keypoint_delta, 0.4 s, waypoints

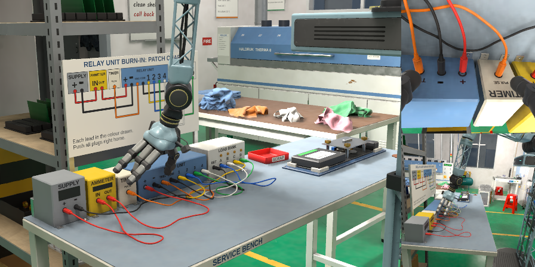R -159 468 1612, -33 93 18, -65 -8 -76, 118, tips 0 -74 176, 30 121 160, 0 67 178, -30 125 157. Base. Camera 571, 0 21 98, 100 1 0

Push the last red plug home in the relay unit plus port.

R499504502481498479517502520t500512499i500504496m500482500r500500500 B500500500
